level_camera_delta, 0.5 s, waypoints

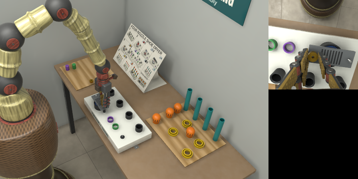R -128 1272 1224, -1 100 0, -68 0 74, 25. Base. Camera 2144, 3 69 73, 100 -4 0

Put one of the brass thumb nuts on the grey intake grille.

R500500500500500500515 B500500500
